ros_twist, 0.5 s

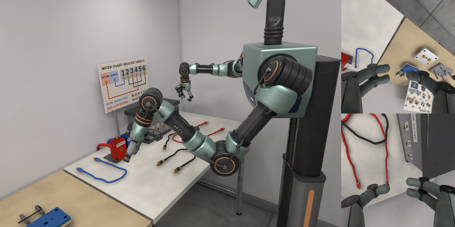R 432 -629 235, 3 -30 -95, 73 -64 22, 30, tips 0 -24 130, 12 23 130, -12 23 130. L 580 219 274, 43 -2 -90, 0 100 -2, 30, tips 0 24 130, 12 -23 130, -12 -23 130. Base. Camera 313 921 689, 14 -93 -34, -99 -13 -6

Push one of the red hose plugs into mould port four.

right_twist: {linear: {x: -0.111, y: -0.095, z: -0.159}, angular: {x: 0.00, y: 0.20, z: -0.03}}
right_gripper: {position: 0.030}
right_thumb: {thumb_x: 0.000, thumb_y: 0.000, thumb_z: 0.000}
right_index: {index_x: 0.000, index_y: 0.000, index_z: 0.000}
right_middle: {middle_x: 0.000, middle_y: 0.000, middle_z: 0.000}
left_twist: {linear: {x: 0.000, y: 0.000, z: 0.000}, angular: {x: 0.00, y: 0.00, z: 0.00}}
left_gripper: {position: 0.030}
left_thumb: {thumb_x: 0.000, thumb_y: 0.000, thumb_z: 0.000}
left_index: {index_x: 0.000, index_y: 0.000, index_z: 0.000}
left_middle: {middle_x: 0.000, middle_y: 0.000, middle_z: 0.000}
cmd_vel: {linear: {x: 0.000, y: 0.000}, angular: {z: 0.000}}
